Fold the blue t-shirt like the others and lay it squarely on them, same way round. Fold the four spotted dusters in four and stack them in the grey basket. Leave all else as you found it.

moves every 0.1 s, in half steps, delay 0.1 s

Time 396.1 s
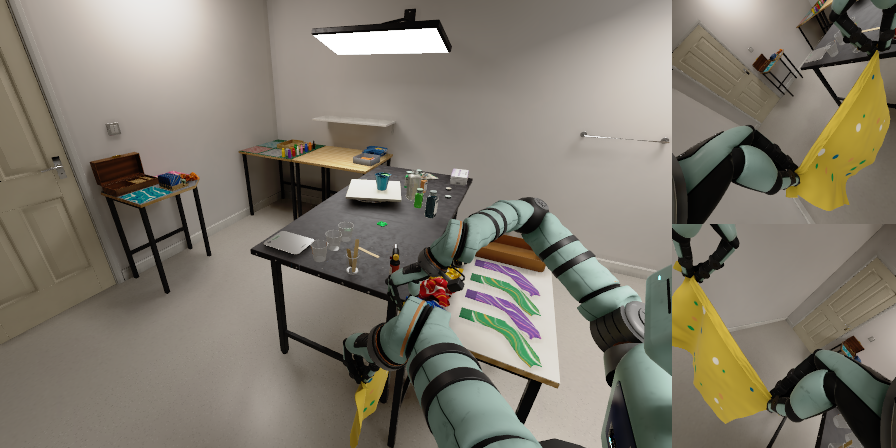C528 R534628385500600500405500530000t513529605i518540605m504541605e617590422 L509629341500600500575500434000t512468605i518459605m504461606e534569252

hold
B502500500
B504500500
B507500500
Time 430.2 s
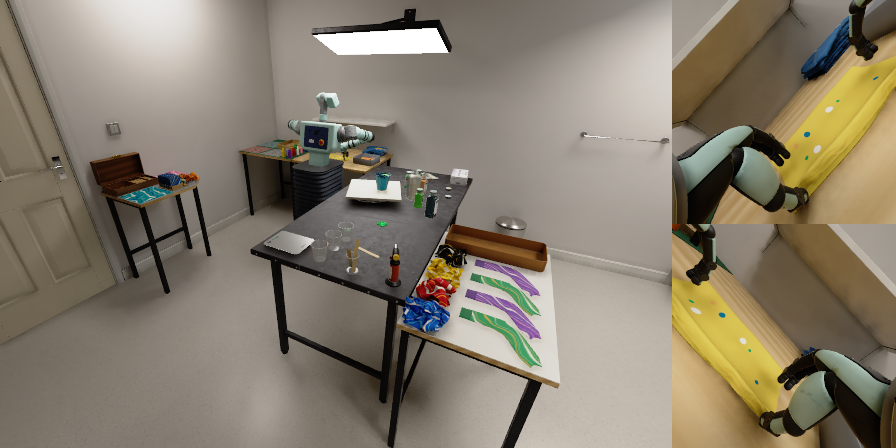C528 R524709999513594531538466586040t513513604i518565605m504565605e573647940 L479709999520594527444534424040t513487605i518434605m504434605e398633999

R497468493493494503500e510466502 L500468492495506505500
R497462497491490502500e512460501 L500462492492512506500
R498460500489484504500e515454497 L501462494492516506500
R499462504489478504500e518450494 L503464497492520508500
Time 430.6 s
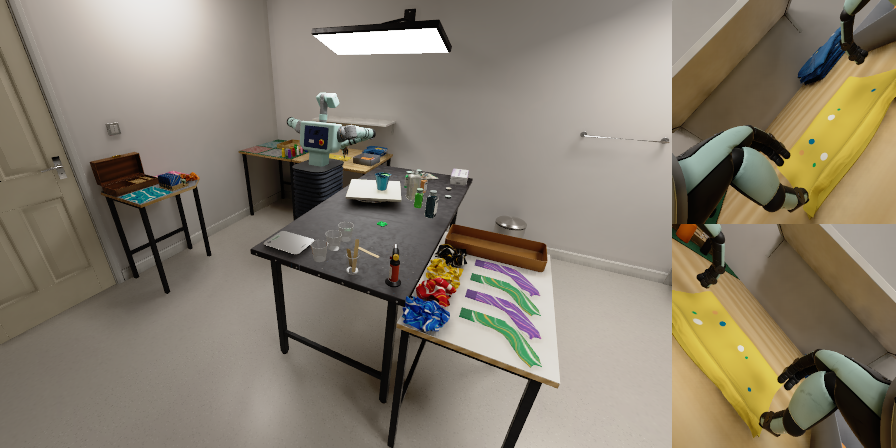C528 R523701999509596525531473591040t513513604i518565605m504565605e576638940 L479701999518596521437528427040t513487605i518434605m504434605e396624999

R498464510489476502500 L505468497492524510500
R499466514489474502500 L509470496492526508500
R500470518489474504500 L509472496492526508500
R501474521489478504500 L511474496492524506500
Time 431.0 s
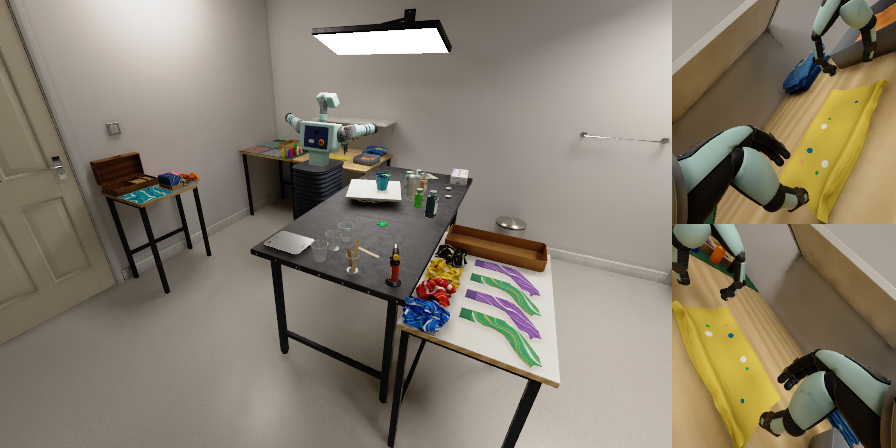C528 R523694999503598517511482598040t513513604i518565605m504565605e579628939 L481695999513598511421517441040t513487605i518434605m504434605e394616999

R502478517491482502500 L511480496495518505500
R500484510496488501500 L507488497497512503500
R501490506498494502500 L504492499497506503500
hold
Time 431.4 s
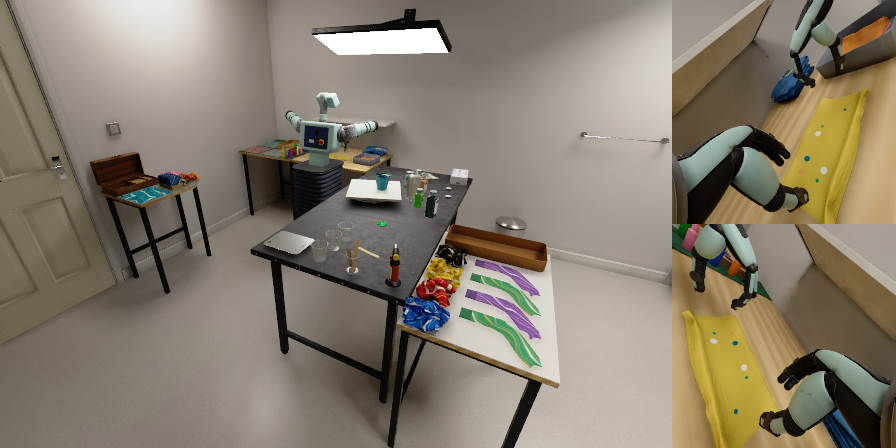C528 R523692999500599514504486599040t513513604i518565605m504565605e579624938 L482693999512599508416514447040t513487605i518434605m504434605e395612999

R500496498 L501496496500500500500
hold
hold
L500498498
hold
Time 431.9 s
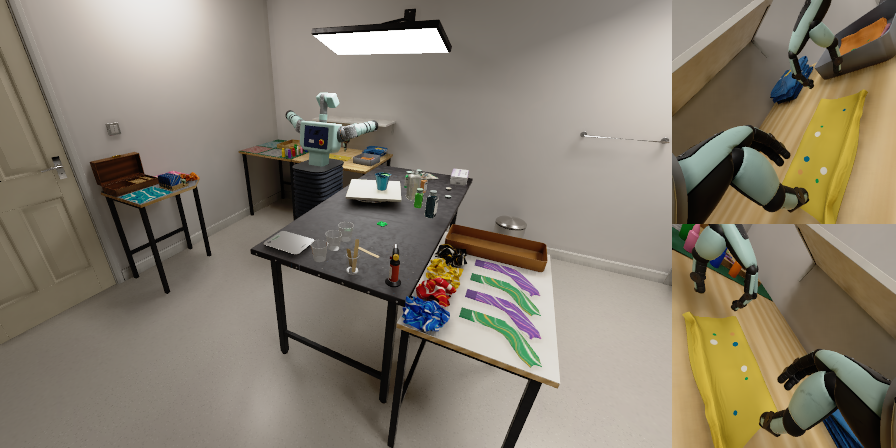C528 R523692999500599514504486599040t513513604i518565605m504565605e579624938 L482693999512599508416514447040t513487605i518434605m504434605e395612999

R503498497
hold
hold
hold
R501496504500494500500 L503496497500506500500
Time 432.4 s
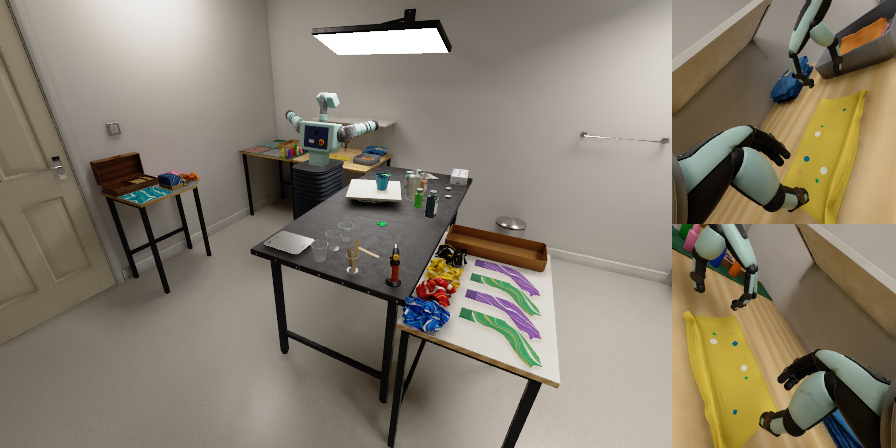C528 R523692999500599514504486599040t513513604i518565605m504565605e579624938 L482693999512599508416514447040t513487605i518434605m504434605e395612999

R499498514498486500500 L508496494500514502500
R496500526498478498500 L514498491499522504500
R494500536497472497500 L521502488499528504500
R494502538496468499500e480484518 L523502489499532504500e540478513
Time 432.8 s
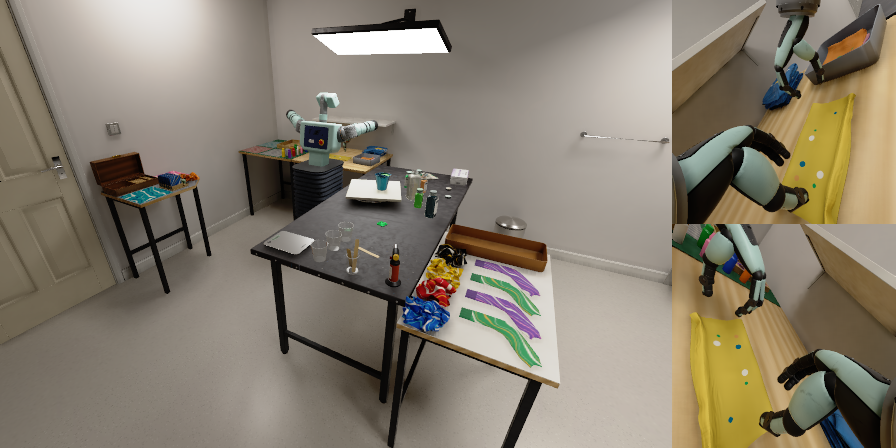C528 R522692999500599511488489599040t513513604i518565605m504565605e578623940 L485694999511599505409512461040t513487605i518434605m504434605e398610999

R490504535496466501500 L522504486499534504500e549470511
R491504533496468499500 L522504486499532504500e549476511
R489506530496468499500 L523504487499532504500e555476510
R488506528498468500500 L523506487499532504500
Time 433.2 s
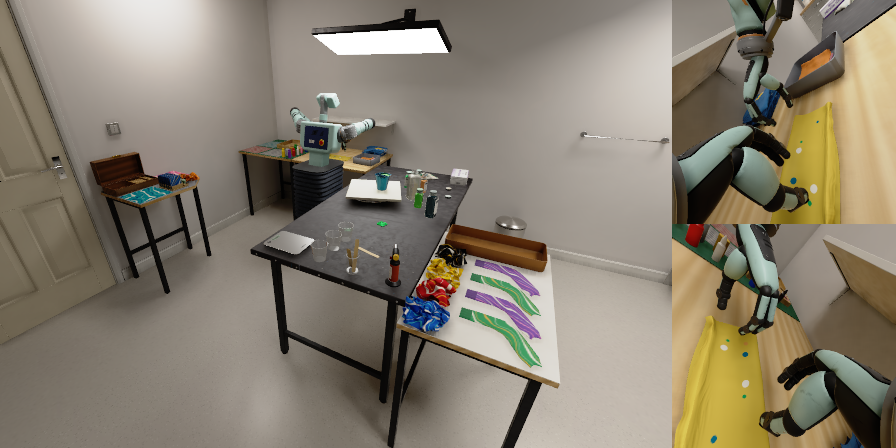C528 R520694999498600507464493593040t513513604i518565605m504565605e571618945 L490695999509600502402509485040t513487605i518434605m504434605e409604999

R488508528498468498500 L522510486499532506500
R486508528498468498500 L523508487499532506500
R485512523498466500500 L523510487501530504500
R483518519498466500500 L523516487501530504500
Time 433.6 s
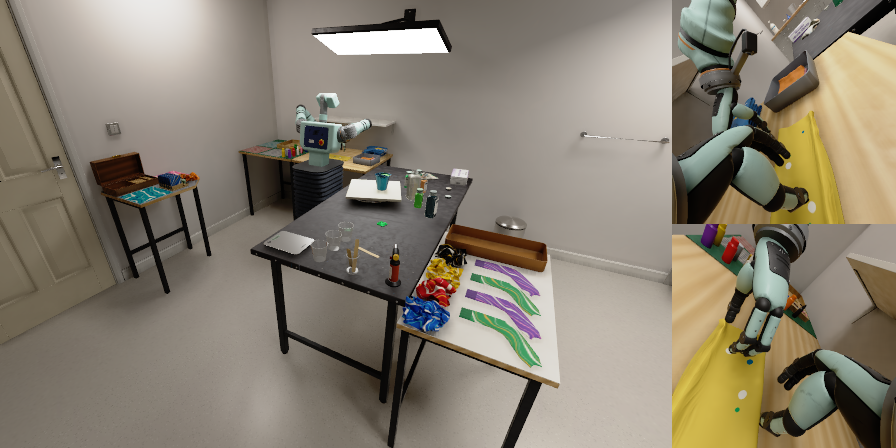C528 R517697999497600504442495581040t513513604i518565605m504565605e566626948 L494698999505600500401505509040t513487605i518434605m504434605e423599999

R480524516498466498500 L523520487502530502500
R476530515499468496500 L524526485500528502500
R477532513498470498500 L524530485500526502500
R482526508500476498500 L519524490502522502500
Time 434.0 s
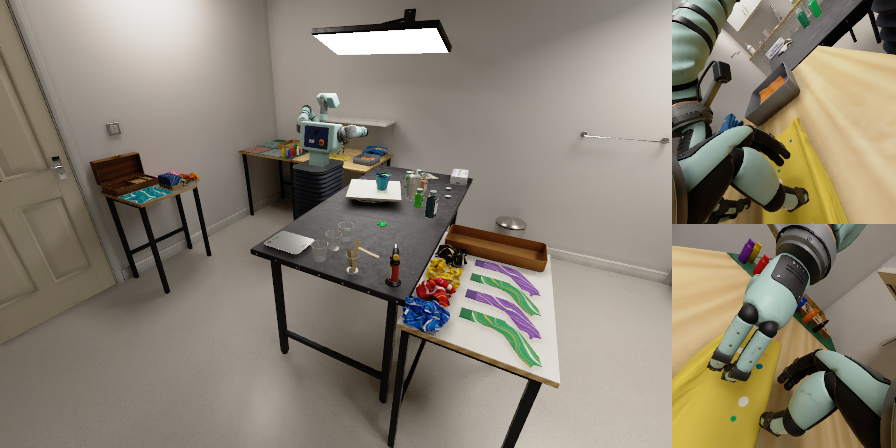C528 R512704999498600501424497565040t513513604i518565605m504565605e556641951 L500704999503600499405503531040t513487605i518434605m504434605e435602999

R487518503500482498500 L512516492502514502500
R494510499 L506508493500506500500
R499506496 L501506496500502500500
R501510496 L500510498
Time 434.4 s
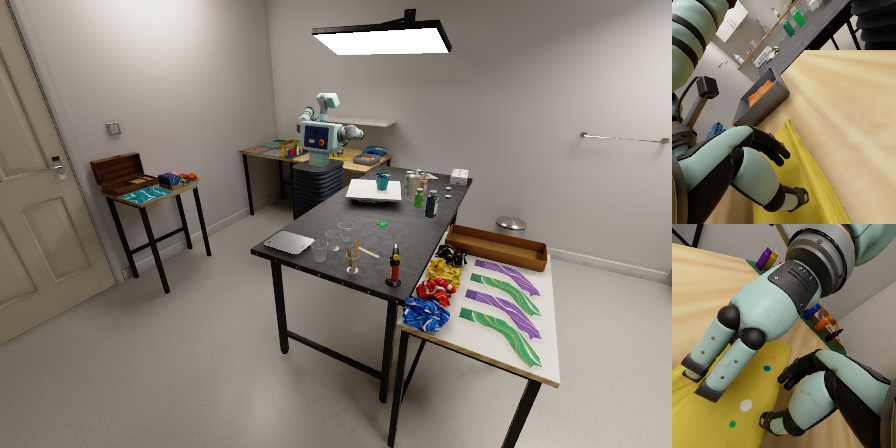C528 R510708999498600501419498559040t513513604i518565605m504565605e551645952 L501708999502600499407502537040t513487605i518434605m504434605e439605999

R501516496 L500516498
R499518496 L500518498
R501516496 L501518496
R501512496 L501514496502500500500
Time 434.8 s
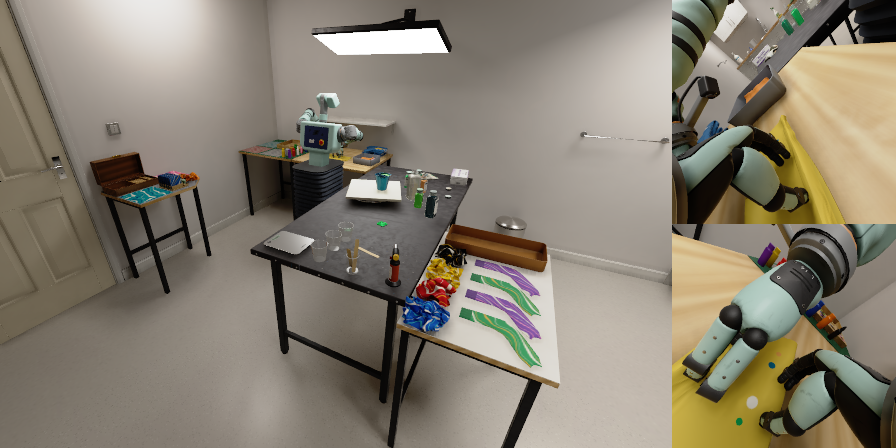C528 R510712999498600501419498559040t513513604i518565605m504565605e549648952 L501712999502600499407502537040t513487605i518434605m504434605e439609999

R499506496 L500506498
L498504498
hold
Lt500499500
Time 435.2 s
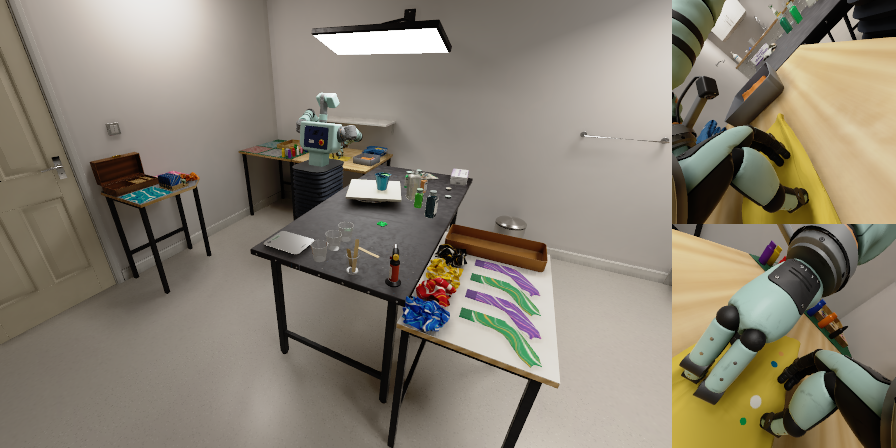C528 R510713999499600501419498559040t512513604i518565605m504565605e548649952 L501713999501600500407501537040t513487604i518434605m504434605e440609999

hold
Rt501504500i500497500m500498500 Lt500497500i500502500m500503500
Rt501506500i500495500m500496500 Lt500495500i500505500m500505500
Ri500495500m500496500
Ri500495500m500496500 Li500504500m500505500
Rt501505500i500495500m500496500 Lt500495500i500504500m500505500
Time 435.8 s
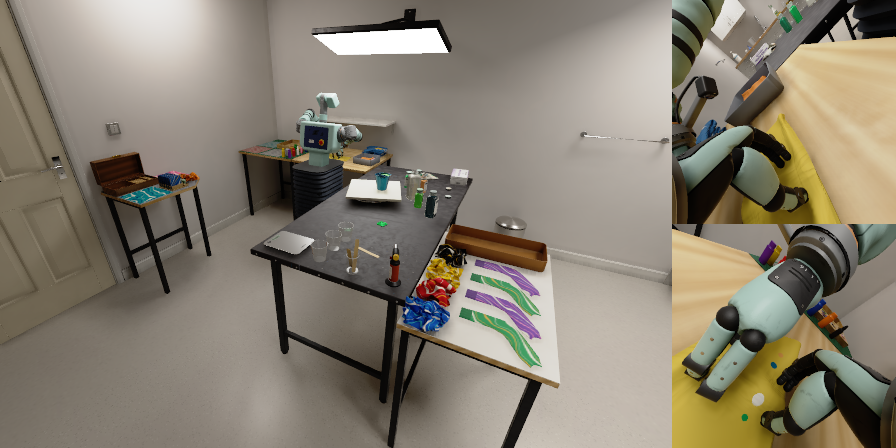C528 R510713999499600501419498559033t512515604i518561605m504562605e548649952 L501713999501600500407501537035t513486604i518438605m504439605e440609999

Ri500495500m500496500 Li500504500m500505500
Ri500494500m500496500 Lt500495500i500504500m500505500
Rt500505500i500494500m500496500 Lt500495500i500504500m500505500
Ri500494500m500496500 Lt500494500i500504500m500505500
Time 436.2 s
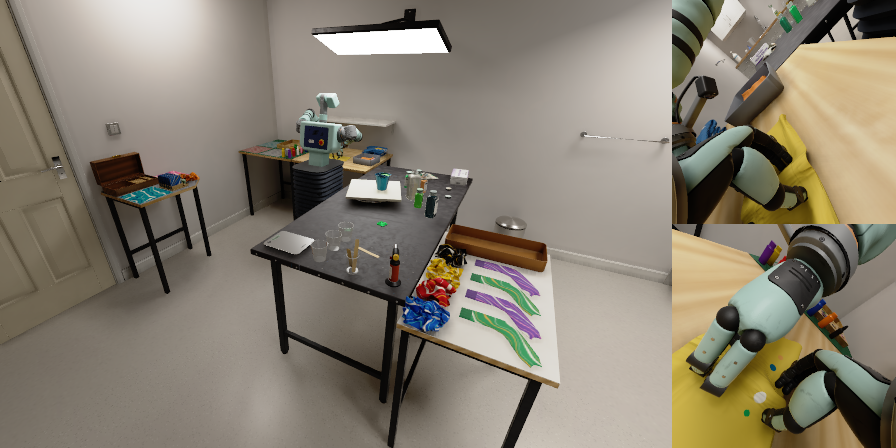C528 R510713999499600501419498559026t512517604i518555606m504557605e548649952 L501713999501600500407501537029t512485605i518443605m504444605e440609999

Rt500505500i500494499m500496500 Li500504500m500505500
Rt500505500i500493500m500496501 Lt500493500i500504500m500505500
Rt500506500i500494500m500496500 Li500504500m500506500
Rt500506500i500494500m500495500 Lt501493500i500504501m500506500
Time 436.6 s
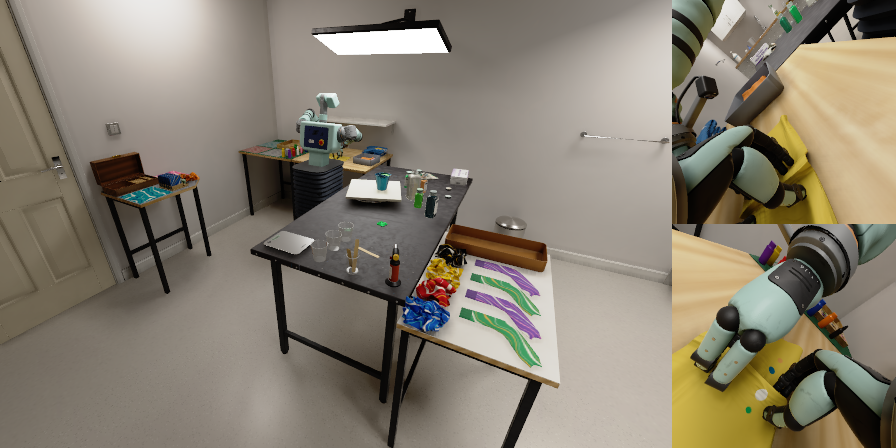C528 R510713999499600501419498559016t513521605i518548606m504552605e548649952 L501713999501600500407501537020t512482605i518448605m503450606e440609999

Rt500506500i500493499m500495500 Lt501492499i500504500m500506499
Rt500507500i500493499m500495500 Li500505500m500506500
Rt500503499i500493498m500495500 Lt500493500i500506500m500506500
Rm500495500 Li500505500m500506500
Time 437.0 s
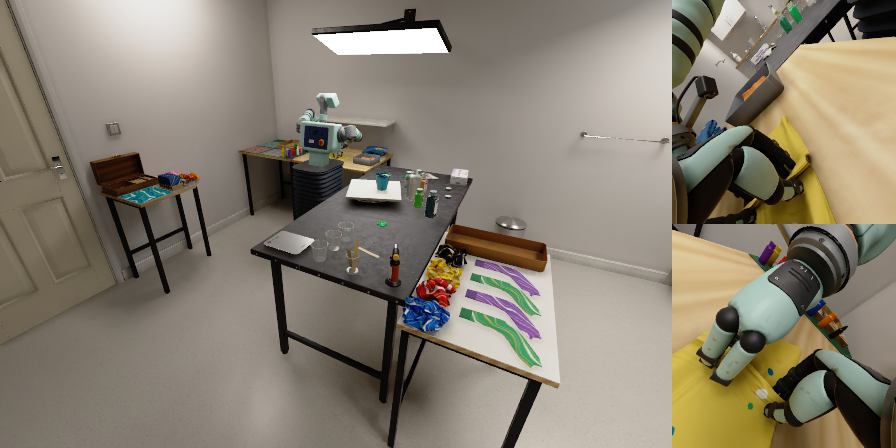C528 R510713999499600501419498559008t513524606i518543606m504546606e548649952 L501713999502600500407502537009t512476604i518453606m503456606e440609999

Rm500494500 Lt500494500i500506499m500501499
Ri500499500m500494500 Lt500497499i500506498
Rt500504499i500498499m500498499 Lt501491497m500504498
Rt500514497i499492497m500498498 Lt502482494i499510496m501508497
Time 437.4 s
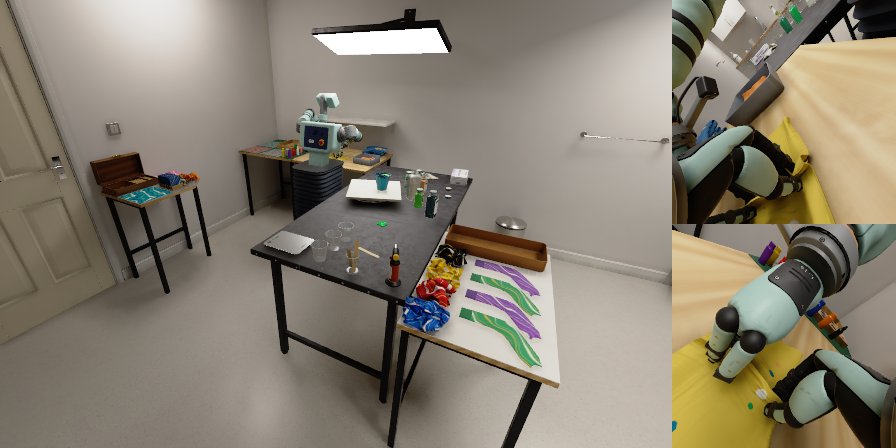C528 R509713999498600501419498559004t513523605i518540605m504541605e548649952 L501713999502600500407502537003t512474605i518458605m503458605e440609999

Rt501523492i498486493m500495496 Lt503473489i498516492m501511495
Rt502529488i497482490m500492495 Lt504471487i498517491m501511494
hold
R505502497t503527488i497482490
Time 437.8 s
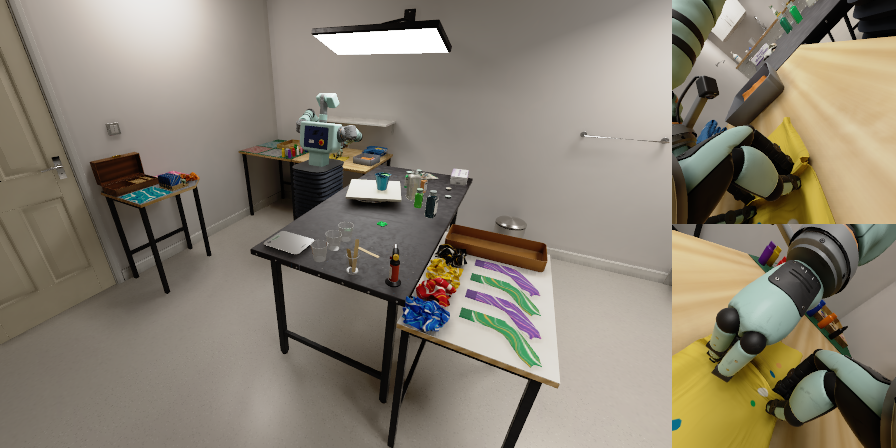C528 R510713999498600501419498559000t513527604i517539605m502540604e548649952 L501713999502600500407502537000t512472604i517459605m504459606e440609999

Lt504473488
hold
Rt503527488m502492496
Rt503528488
hold
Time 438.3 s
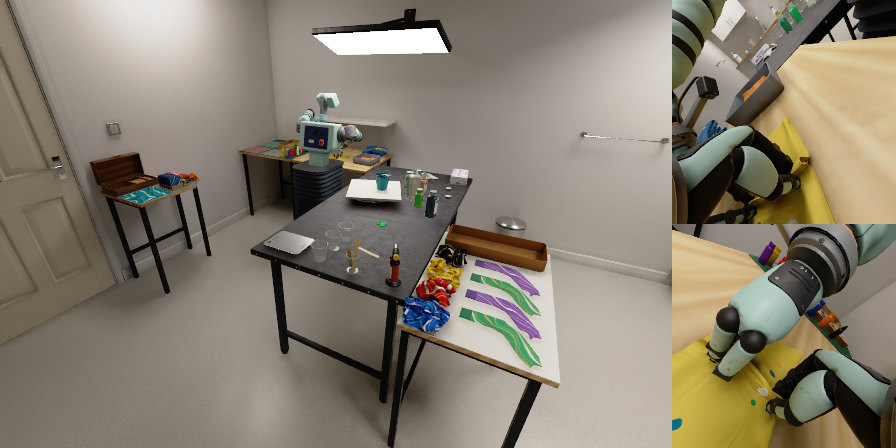C528 R510713999498600501419498559000t513527604i518539605m505540604e548649952 L501713999502600500407502537000t512471604i517458605m504459606e440609999

hold
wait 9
R503496497 L498498498
R503490497 L498490498
R503476497 L498478498500500502500
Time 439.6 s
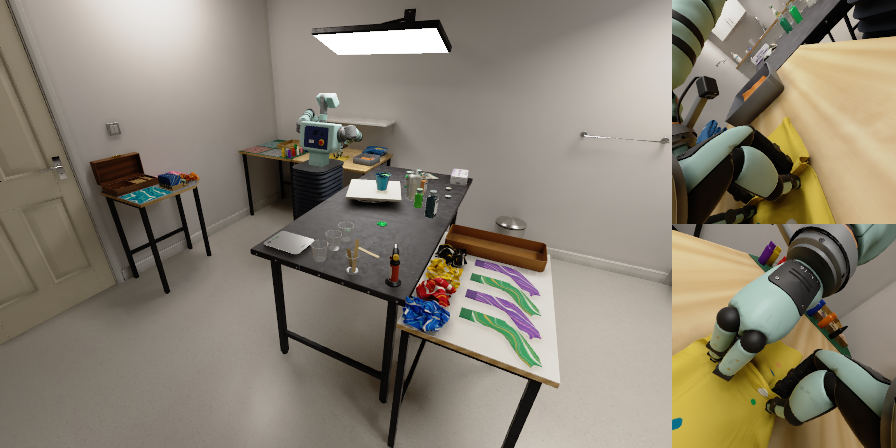C528 R510712999498600501419498559000t514528604i518539605m506540604e549649952 L501712999502600500407502537000t512471604i517458605m504459606e440609999

R501460496498500498500 L499464496t504473488
R501450494e507466506 L499452494502500502500
R501444494e511462505 L499446496
R503444495 L501446496
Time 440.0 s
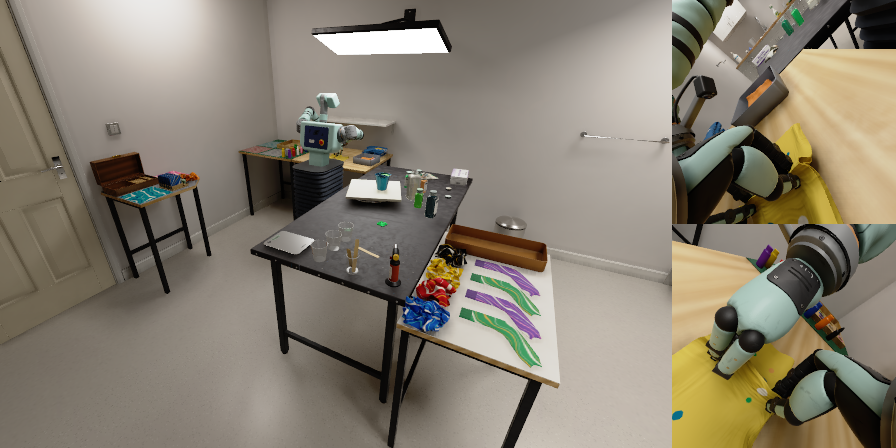C528 R510705999500600500419499559000t514528604i518539605m506540604e552641953 L501704999501600500407501537000t512471604i517458605m504459606e440599999

R505446495 L503448497500500502500
R507444495 L505448497e502464484
R508444494 L508448494e495470487
R513448489 L513450489e497474487
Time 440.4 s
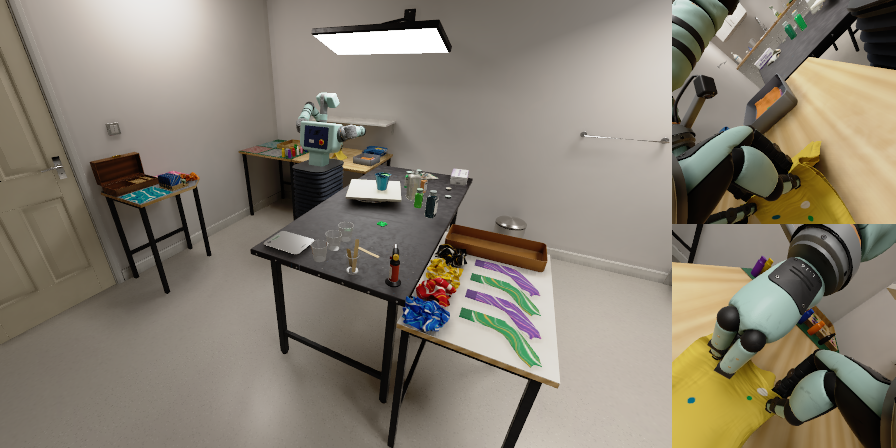C528 R511693999500600500419499559000t514528604i518539605m506540604e556634952 L502693999500600500407500537000t512471604i517458605m504459606e439591999

R520452484 L520456484e512474484
R531462480 L531466480e524480485
R538472476 L538474476
R538482476 L538484476
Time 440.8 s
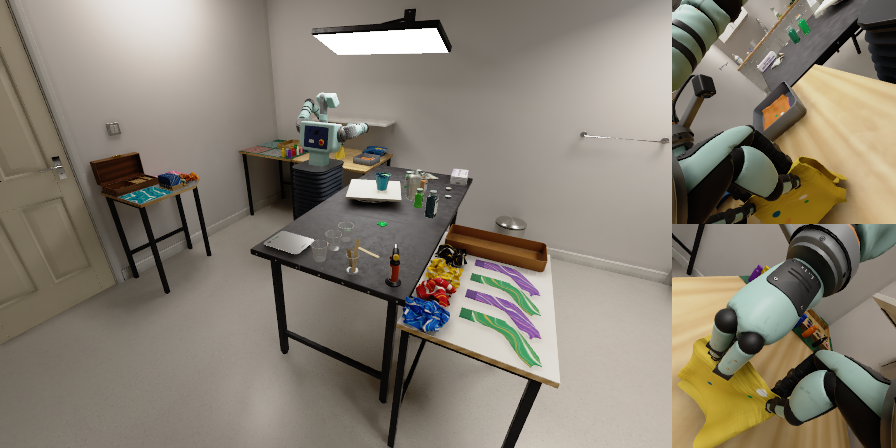C528 R516685999500600501419499559000t514528604i518539605m506540604e564629949 L507685999500600500407500537000t512471604i517458605m504459606e442585999

R535488479 L533488479
R524494483 L522494484
R515496489 L512496490
R508496494 L505498495
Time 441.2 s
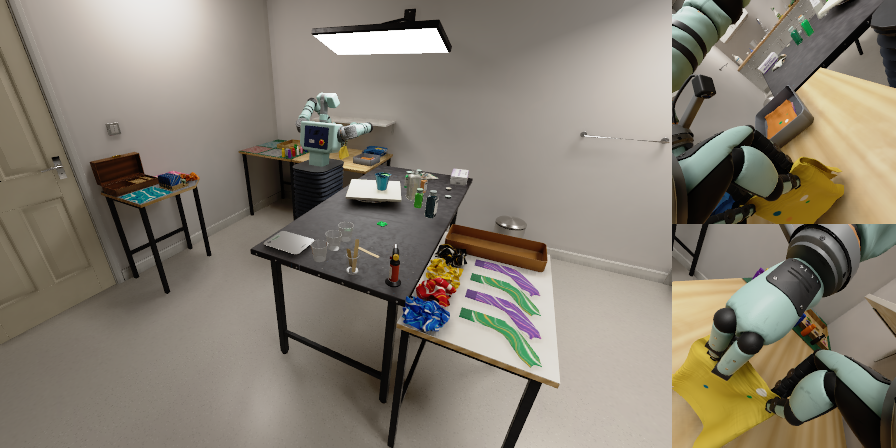C528 R523683999499600501419499559000t514528604i518539605m506540604e570629946 L514683999500600500407500538000t512471604i517458605m504459606e447585999

L501498496
hold
hold
hold
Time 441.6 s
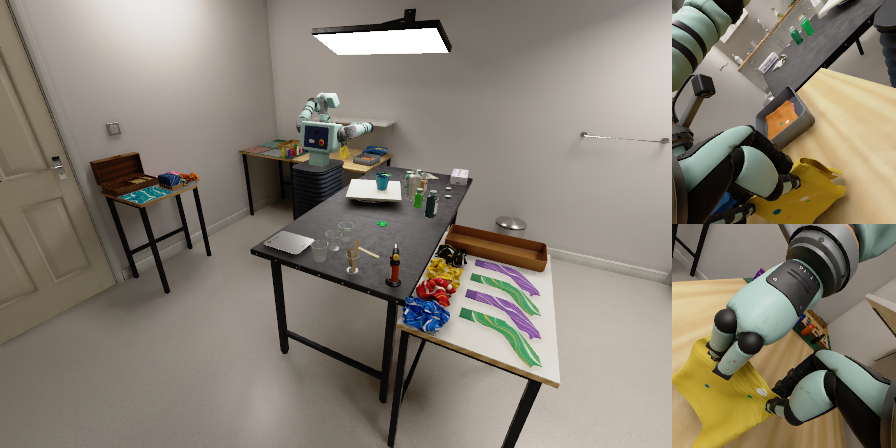C528 R523683999499600500419499559000t514528604i518539605m506540604e570629946 L514683999500600500407500537000t512471604i517458605m504459606e447585999

hold
hold
Le496510507
Le482516514
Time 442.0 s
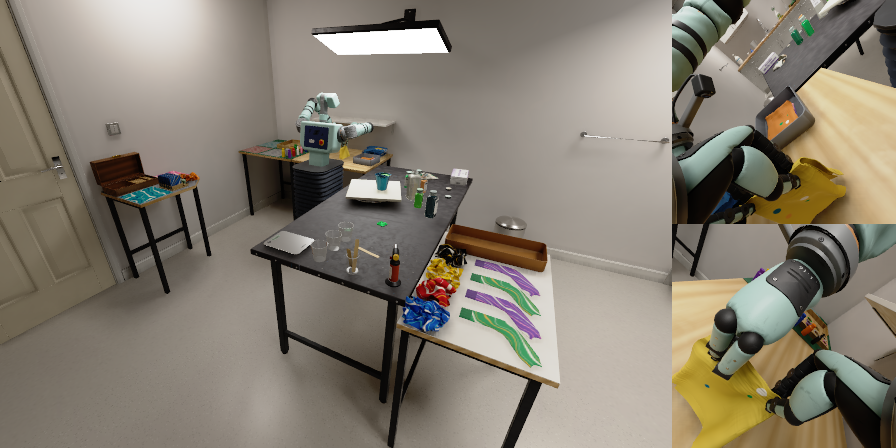C528 R523683999499600500419499559000t514528604i518539605m506540604e570629946 L514683999500600500407500537000t512471604i517458605m504459606e446585999

Le475522519
Le472528522
Le470530522
Le473532521
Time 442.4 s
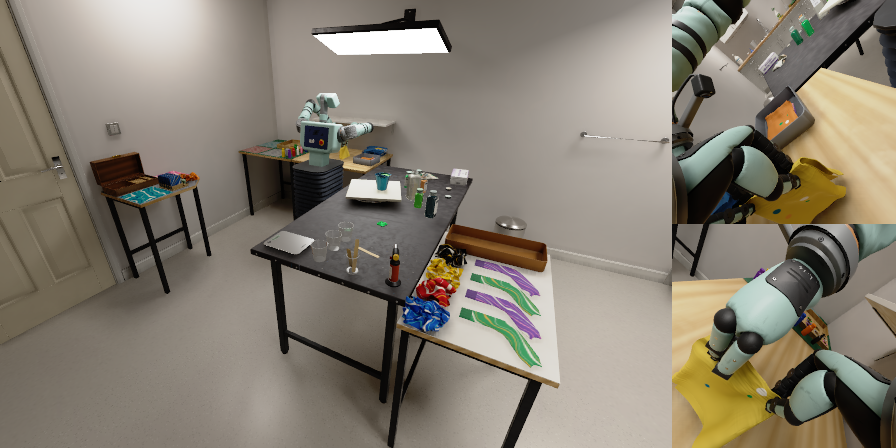C528 R523683999499600500419499559000t514528604i518539605m506540604e570629946 L514683999500600500407500537000t512471604i517458605m504459606e440590999

Le475532519
Le475534519
Le473542521
R501498494 L501498496e482538516
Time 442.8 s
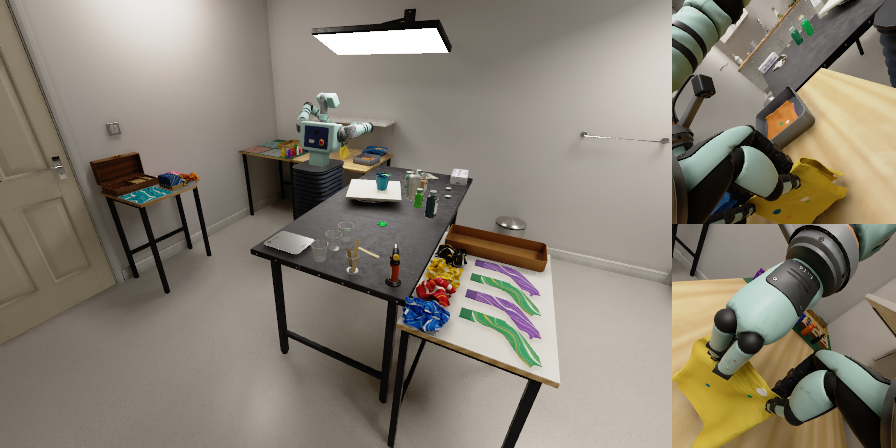C528 R523683999499600500419499559000t514528604i518539605m506540604e570629946 L514683999500600500407500537000t512471604i517458605m504459606e434597999

R508498494 L506498493e498520508
R519498490 L517498487e514510503
R529500482 L529500482e531510501
R538500476500502498500 L538502476500502500500e542506497
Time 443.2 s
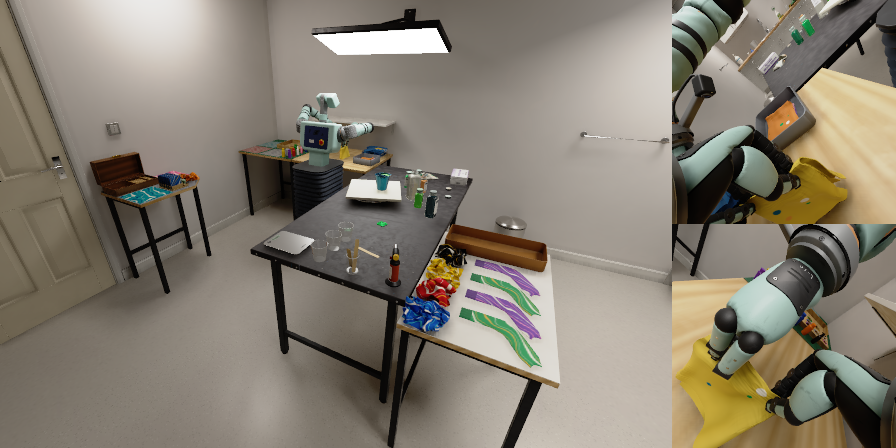C528 R526683999500600500419499559000t514528604i518539605m506540604e573629944 L517683999500600500407500537000t512471604i517458605m504459606e436599999

R547502472 L545504471
R552502471500502500500 L549502472500502500500
R552502471e530502474 L548502470
R550502470498502500500 L548502470500502498500
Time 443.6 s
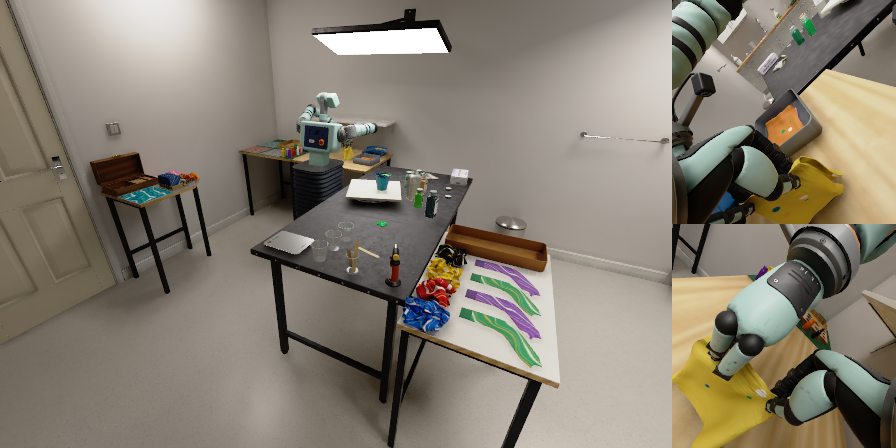C528 R536685999500600501420500560000t514528604i518539605m506540604e581628937 L527685999499600500408499539000t512471604i517458605m504459606e447599999

R550502470 L548502470500504498500
R550502470500502500500 L546504469
R548502470500502500500 L546504469500502500500
R548502470500502500500 L547502472
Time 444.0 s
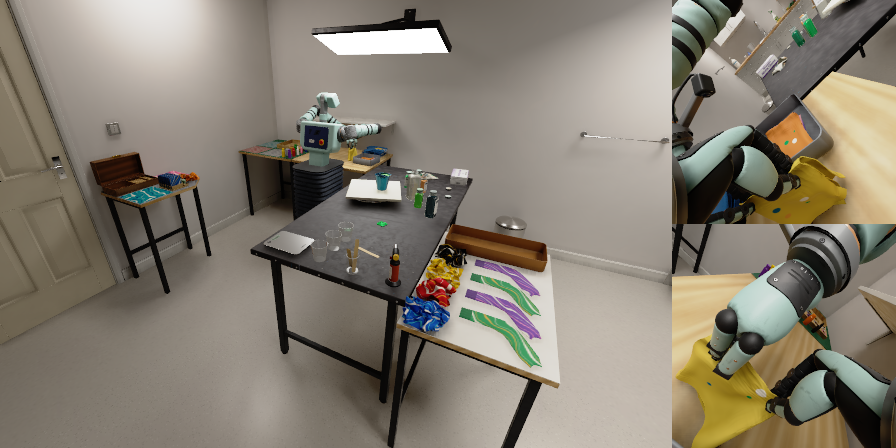C528 R547686999500600500421500562000t514528604i518539605m506540604e588629929 L537686995500600500409500540000t512471604i517458605m504459606e458601999

R550502470500502500500 L545500471500502498500
R550500470500502500500 L546502469500504498500
R548502470498504500500e519498471 L546504469
R545504471500504500500 L546504469502502500500
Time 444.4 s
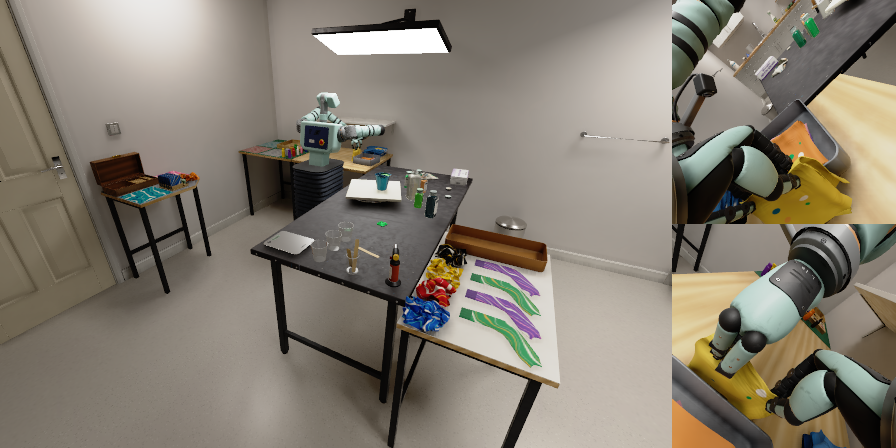C528 R558687999500600500422499563000t514528604i518539605m506540604e593629921 L548687988500600500409500542000t512471604i517458605m504459606e467604999

R545506471502502500500 L544506469502502500500
R546510469502500502500 L544510469502502502500
R544512469503500505500 L542514468503502505500
R539516472505502505500 L540516470503502505500
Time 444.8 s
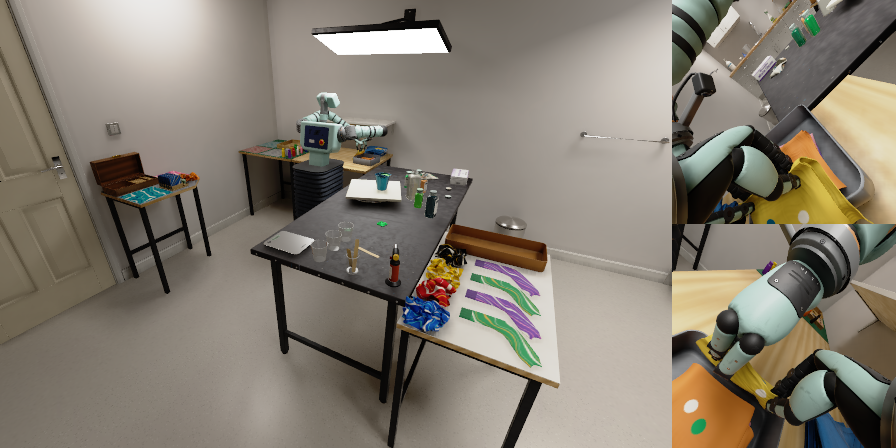C528 R570690998497600502423497564000t514528604i518539605m506540604e597632913 L559690981497600501410496544000t512471604i517458605m504459606e478608997

R534516475 L535516473503502505500
R525514481502500502500 L525514479503500503500
R515508489502500502500 L513510487502500500500
R506502493 L506504493
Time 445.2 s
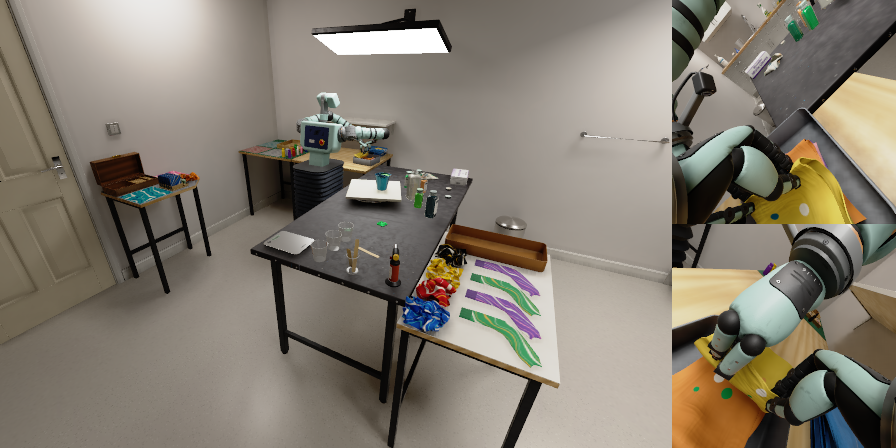C528 R576693994495600504424493565000t514528604i518539605m506540604e599635908 L565693977494600503411493544000t512471604i517458605m504459606e484612992

L499498496500500500500
R498498500
hold
R498496500 L498498500
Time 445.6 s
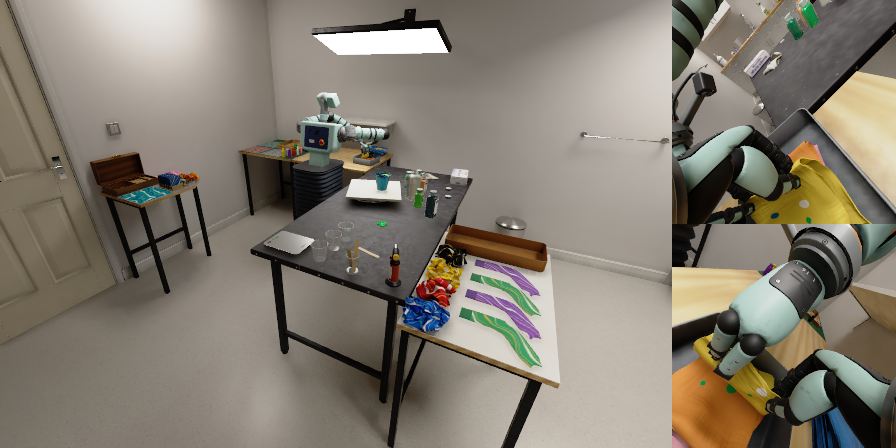C528 R576694994495600504424493565000t514528604i518539605m506540604e599635907 L566694977494600503411493544000t512471604i517458605m504459606e485612991

hold
hold
R498498498 L499498496
R503500495 L501500494
